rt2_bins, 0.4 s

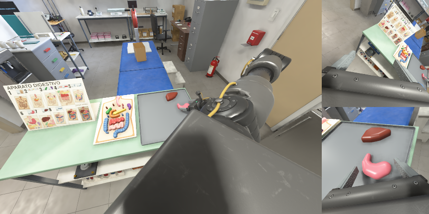R 310 -611 878, 79 -8 -61, -10 -100 0, 103. L 376 432 1214, 72 -30 -63, -13 -95 29, 110. Base. Head -50 49. Camera 101 -60 1488, 42 -51 -75, -77 -64 0

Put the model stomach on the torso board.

0 128 128 118 128 128 128 15 128 128 128 128 128 128 0 128 128 128 128 128
